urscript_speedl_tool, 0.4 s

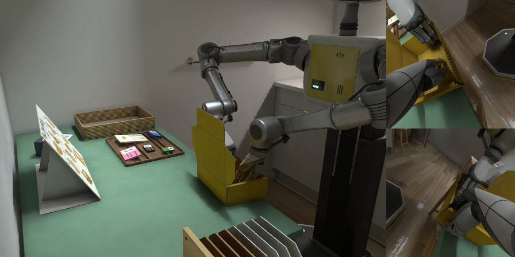R 135 562 1178, 0 100 0, 40 0 -92, 21, tips 16 34 133, 25 71 135, 7 71 135, -11 71 131. L 223 561 966, 20 92 -34, 49 -40 -78, 41, tips 30 -104 101, 29 -155 105, 5 -167 108, -19 -156 105. Base. Camera 1396, 0 33 95, 100 0 0

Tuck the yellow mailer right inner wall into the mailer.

speedl(in_tool([0.000, 0.000, 0.000, 0.00, 0.00, 0.00]), a=5) # right
rq_move(246) # right
set_thumb([0.000, 0.013, -0.007]) # right
set_index([-0.001, -0.010, -0.004]) # right
set_middle([0.002, -0.003, 0.000]) # right
set_ring([0.000, -0.004, -0.002]) # right
speedl(in_tool([-0.002, 0.001, 0.001, 0.00, 0.00, 0.00]), a=5) # left
rq_move(163) # left
set_thumb([0.000, 0.000, 0.000]) # left
set_index([0.000, 0.000, 0.000]) # left
set_middle([0.000, 0.000, 0.000]) # left
set_ring([0.000, 0.000, 0.000]) # left
set_base([0.000, 0.000, 0.000])
